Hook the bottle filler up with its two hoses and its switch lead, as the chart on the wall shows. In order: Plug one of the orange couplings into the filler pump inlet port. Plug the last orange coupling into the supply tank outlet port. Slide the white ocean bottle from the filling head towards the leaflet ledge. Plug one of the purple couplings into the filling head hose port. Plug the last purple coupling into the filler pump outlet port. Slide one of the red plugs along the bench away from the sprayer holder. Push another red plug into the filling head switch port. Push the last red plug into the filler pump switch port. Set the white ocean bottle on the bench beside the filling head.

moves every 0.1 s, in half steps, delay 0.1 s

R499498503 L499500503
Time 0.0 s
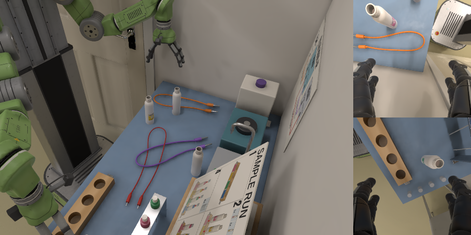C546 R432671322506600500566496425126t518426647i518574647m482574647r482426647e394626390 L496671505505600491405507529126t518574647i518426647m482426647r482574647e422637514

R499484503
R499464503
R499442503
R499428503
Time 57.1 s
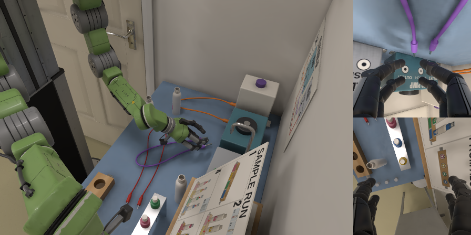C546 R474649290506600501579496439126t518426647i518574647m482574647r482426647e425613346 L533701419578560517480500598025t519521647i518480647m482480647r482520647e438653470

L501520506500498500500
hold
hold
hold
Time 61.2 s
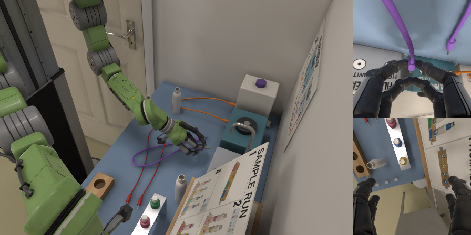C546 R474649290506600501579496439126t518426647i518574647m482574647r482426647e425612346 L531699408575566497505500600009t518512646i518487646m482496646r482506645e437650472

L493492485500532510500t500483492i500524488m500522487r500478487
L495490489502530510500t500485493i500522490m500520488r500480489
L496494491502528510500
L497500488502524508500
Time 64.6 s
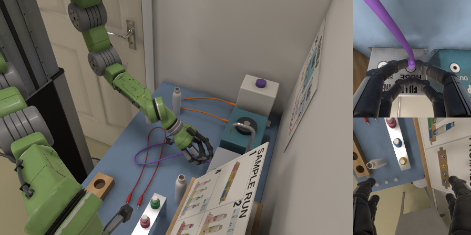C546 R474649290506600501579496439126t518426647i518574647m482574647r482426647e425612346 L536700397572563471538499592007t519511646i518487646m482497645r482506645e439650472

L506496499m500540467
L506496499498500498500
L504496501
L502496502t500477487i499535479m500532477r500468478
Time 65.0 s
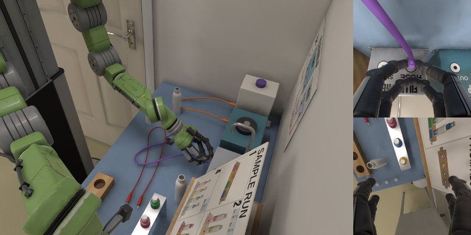C546 R473648290506600501579496439126t518426647i518574647m482574647r482426647e425612346 L536700397572563471538499592007t519510645i518487645m482497645r482506645e439650471

L502496502t500492496i500513495m500512494r500488494
Lt500501500i500500501m500500501r500500501
Lt500501500i500499500m500499500r500501500
Lt500501500i500499500m500499500r500501500
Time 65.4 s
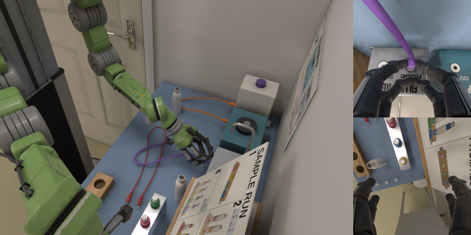C546 R474649290506600501579496439126t518426647i518574647m482574647r482426647e425612346 L536700397572563470538500592010t519512646i518486646m482495646r482507646e439650472

Lt500501500i500498499m500498499r500501499
Lt500503499i500497499m500497499r500502499
hold
Lt500501500i500499500m500497500r500502500
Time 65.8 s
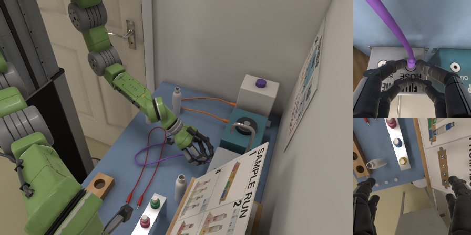C546 R474649290506600501579496439126t518426647i518574647m482574647r482426647e425612346 L537700397572562470538500592016t519515645i518483646m482493645r482509645e439650472

Lt500499500i500501500
L498498502i500503500
L495500503m500498501
L491500504t500499500
L487502507r500501500
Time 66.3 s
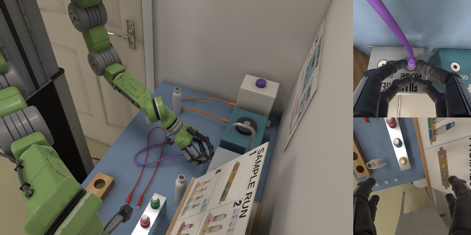C546 R474649290506600501579496439126t518426647i518574647m482574647r482426647e425612346 L536700397572562470538500592014t519514645i518484646m482491645r482511645e438650472

L487500507
L487502507m500501500
L489500505
Lt500501501i500500501m500494501r500504501
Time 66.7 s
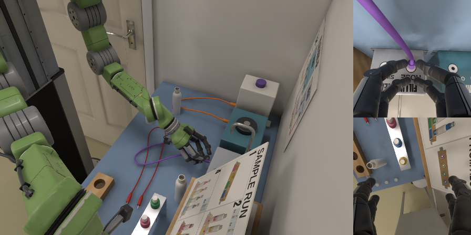C546 R474649290506600501579496439126t518426647i518574647m482574647r482426647e425612346 L534700398572562470538500592013t519514645i518485646m482491646r482511645e437651473

Lt500502501i500499501m500493501
Lt500501501i500500501m500500501r500500501
Lt500496501i500504501m500504501r500497501
Li500505500m500505500r500496500
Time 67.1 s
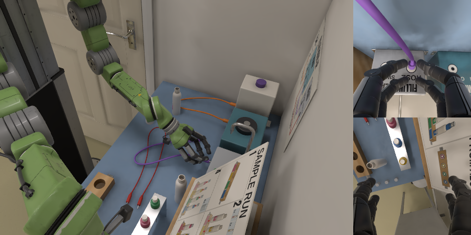C546 R474649290506600501579496439126t518426647i518574647m482574647r482426647e425613346 L534700398572562470538500592015t519515646i518484647m482487647r482514646e437651474

Lt500495500i500505500m500506500r500495500
Lt500494500i500506500m500506500r500495500
Lt500499500i500503500r500495500
Li500501499m500506499r500495500
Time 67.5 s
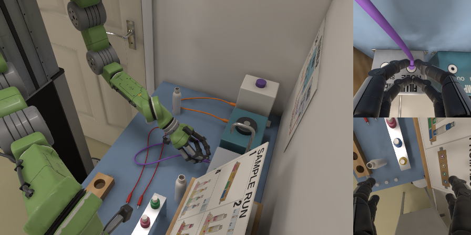C546 R474649290506600501579496439126t518426647i518574647m482574647r482426647e425612346 L534700398572562470538500592005t519510647i518489648m482494647r482508647e437651474

L500500502m500506499r500494500
Li500500499r500493499
Lt500498499i500502499m500503498r500496498
Lt500492497i500511496m500512494r500489494
L502498502
L506498499
L510498498
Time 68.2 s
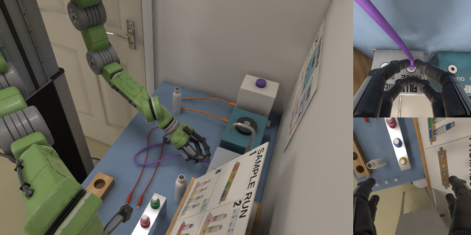C546 R474649290506600501579496439126t518426647i518574647m482574647r482426647e425612346 L534700398572562470538500592004t519509647i518489646m482495648r482506647e437651474

L513496495
L515496495
L519496494
L521496493
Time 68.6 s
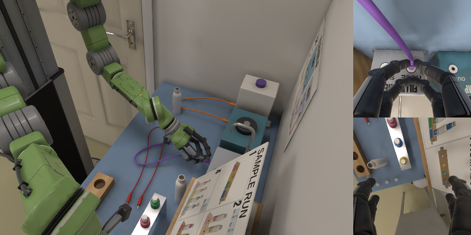C546 R473648290506600501579496439126t518426647i518574647m482574647r482426647e425612346 L534700398572563471538500592003t519509647i518489646m482495647r482506647e438650473

L523496491
L526496490
L530496489t499494498
L532496487
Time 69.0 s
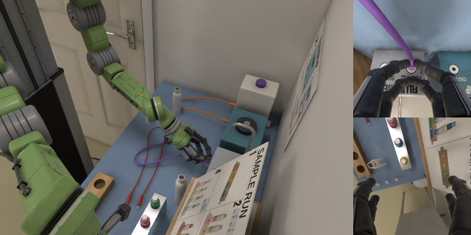C546 R473648290506600501579496439126t518426647i518574647m482574647r482426647e425612346 L535700398571564471538499592003t519509646i518489646m482495647r482506647e438650472

L534496486
hold
hold
L519496494
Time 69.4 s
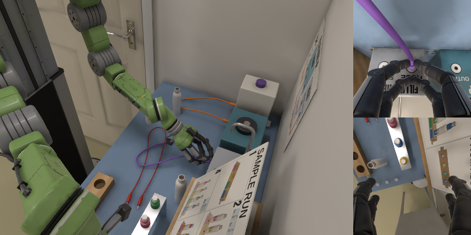C546 R473648290506600501579496439126t518426647i518574647m482574647r482426647e425613346 L536700397572563471538499592003t519509646i518490646m482496647r482507647e440650471

L516496497
L510498498
L506498501
L500498502
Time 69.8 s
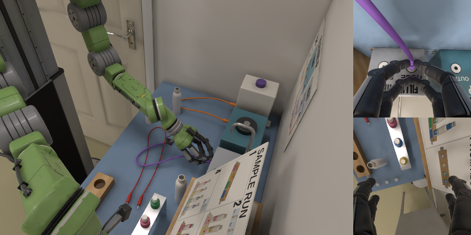C546 R473648290506600501579496439126t518426647i518574647m482574647r482426647e425612346 L536700397572563470538500592003t519509647i518489646m482496647r482507647e439650471

L497498503
hold
hold
hold
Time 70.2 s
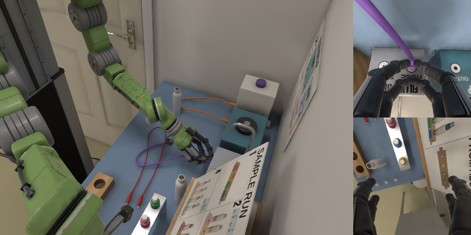C546 R474649290506600501579496439126t518426647i518574647m482574647r482426647e425612346 L536700397572563470538500592004t519509647i518490646m482495647r482507647e438650472

Lt500497498i500505498m500505497r500494497
Lt500504499i500498499m500495499r500504499
Lt500508499i500493500m500488499r500510499
Lt499508500i500492500m500488500r500511500
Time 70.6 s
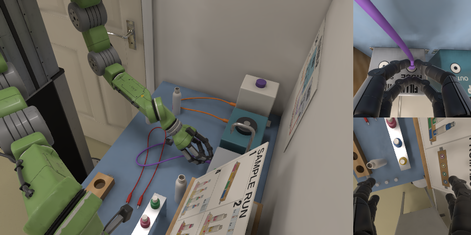C546 R474649290506600501579496439126t518426647i518574647m482574647r482426647e425613346 L536700397572562470538500592005t519511647i518489646m482494647r482507647e438650472

hold
hold
Li500499500
L497496505t500502500i500498500m500497500r500503500
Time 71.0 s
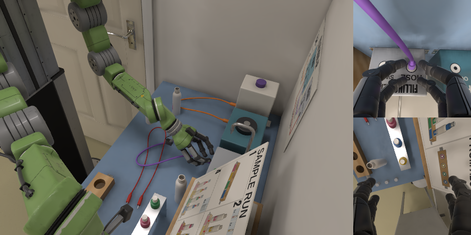C546 R474649290506600501579496439126t518426647i518574647m482574647r482426647e425612346 L536700397572562470538500592020t518518646i518482646m482483647r482518647e438650472

L490478510500496500500
L484462520500492500500
L482466531500484498500
L487484542500474498500
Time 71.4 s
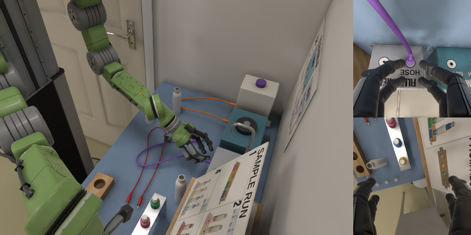C546 R474649290506600501579496439126t518426647i518574647m482574647r482426647e425612346 L534696399573562472536500593024t518520647i518480646m482480647r482520647e437650474

L491502553500468498500
L493514563500464498500
L493516577500462498500
L490510586502464498500
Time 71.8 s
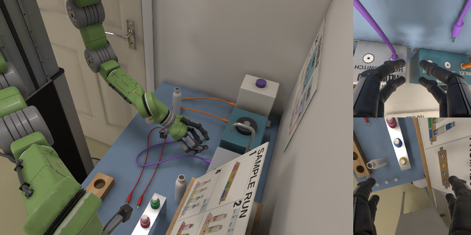C546 R474649290506600501579496439126t518426647i518574647m482574647r482426647e425612346 L532696410578561488515500599024t518520647i518480646m482480647r482521647e434650477

L488506576502466498500
L490506557500468498500
L493518541500474498500
L496532528500480498500
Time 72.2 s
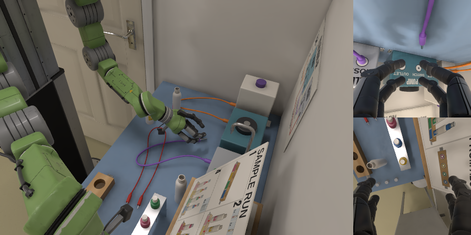C546 R474648290506600501579496439126t518426647i518574647m482574647r482426647e425612346 L531697425579560507491500600024t518520647i518480646m482480647r482521647e431650480

L498536517502488500500
L498530509500494500500
L497518505
hold
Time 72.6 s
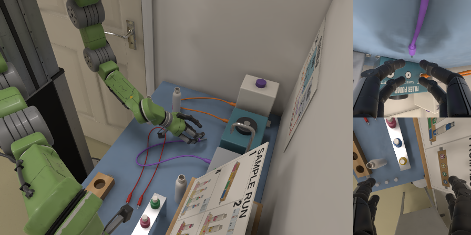C546 R474649290506600501579496439126t518426647i518574647m482574647r482426647e425613346 L530704429579560515481500598024t518520647i518480646m482480647r482521647e433651478

hold
hold
L500510500
L500520498500500502500
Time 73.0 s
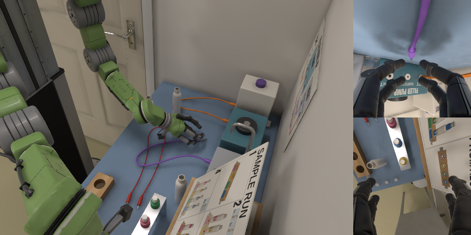C546 R474649290506600501579496439126t518426647i518574647m482574647r482426647e425613346 L530705429579560515481500598024t518520647i518480646m482480647r482521647e433651478

L500524500
L498520502
L498514502
L498510502
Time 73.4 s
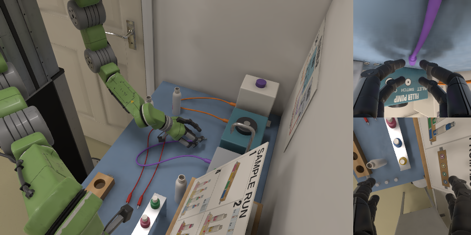C546 R474649290506600501579496439126t518426647i518574647m482574647r482426647e425613346 L530709429578560515481500598024t518520647i518480646m482480647r482521647e434651477

hold
L498500502
Lt500497500i500502500m500503500r500497500
Lt500495500i500504500m500505500r500495500
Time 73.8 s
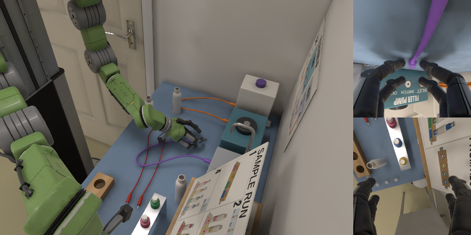C546 R474649290506600501579496439126t518426647i518574647m482574647r482426647e425613346 L530711429578560515481500598024t518520647i518480646m482480647r482521647e434651477

Lm500505500
Lt500495500i500504500m500505500r500495500
Lt500495500i500504500m500506500r500495500
Lt500495500i500505500m500505500r500495500
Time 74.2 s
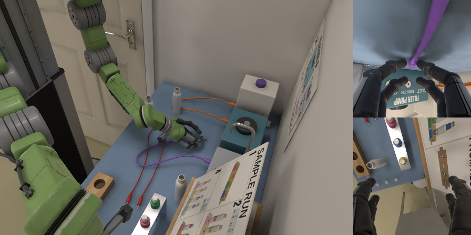C546 R474649290506600501579496439126t518426647i518574647m482574647r482426647e425612346 L530711429578560515481500598015t518514647i518483646m482485647r482515647e434651477

Lt500495500i500505500m500506500r500495500
Lt501500500i500501500m500506500r500495500
Lm500506500r500495500
Lr500495500
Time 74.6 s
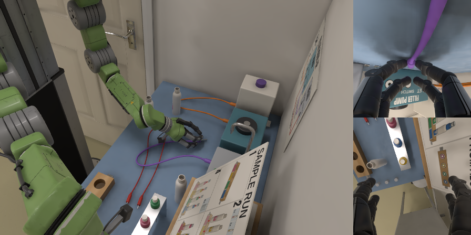C546 R474649290506600501579496439126t518426647i518574647m482574647r482426647e425613346 L530710429578560515481500598012t518512647i518484647m482492647r482509647e434651477

Lt500492497i500510496m500508496r500492496
Lt500480490i500528486m500525484r500475485
Lt500469482i500542473m500539470r500462471
Lt500468479i500545469m500541466r500459467
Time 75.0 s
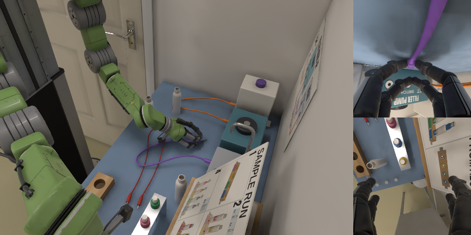C546 R474649290506600501579496439126t518426647i518574647m482574647r482426647e425612346 L530711429578560515481500598008t518510646i518486646m482496646r482506646e434651477

hold
Li500544469r500460468
hold
hold
L500476500500504500500
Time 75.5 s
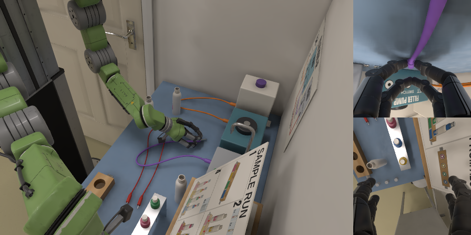C546 R474649290506600501579496439126t518426647i518574647m482574647r482426647e425612346 L530711429578560515481500598007t518509646i518486646m482496645r482505645e434651477

L503454497500510500500
L509448494498518500500t500471482i500542472m500538470r500463471
L510460492498524500500t500477488i500535480m500531479r500470480
L514472489498530500500t500483492i500527487m500523486r500477487
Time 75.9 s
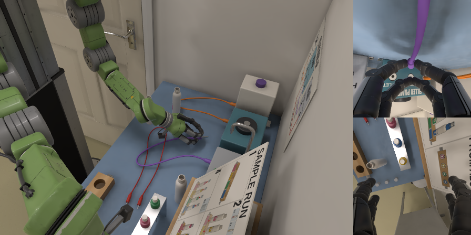C546 R474649290506600501579496439126t518426647i518574647m482574647r482426647e425612346 L531704428579561510488500599007t518509646i518486646m482496645r482505645e432651479

L515480486500536500500t500486494i500523490m500520489r500481490
L516488488500538500500t500483492i500525488m500522487r500479488
L516490490500536500500t500485492i500523489m500520488r500481489
L518490498500534500500t500483492i500525488m500522487r500478488
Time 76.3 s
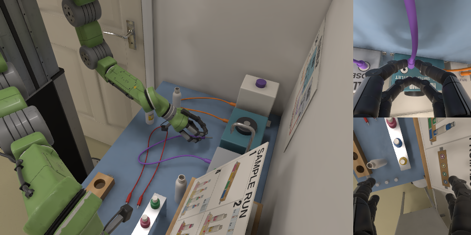C546 R474649290506600501579496439126t518426647i518574647m482574647r482426647e425612346 L534700425578562491512500599008t518510646i518486646m482496646r482506645e428650482

L518492506500532500500t500480489i500530484m500527483r500474484
L513494512500526500500t500483492i500525488m500522487r500478488
L508496510500522500500t500485492i500523489m500520488r500480489
L509504504500516500500t500485493
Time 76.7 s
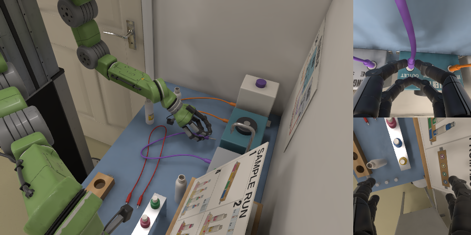C546 R474649290506600501579496439126t518426647i518574647m482574647r482426647e425612346 L538698424574562474533500594008t518510646i518486646m482496646r482506645e426649482

L512512499500510500500
L510510498
hold
L498500502
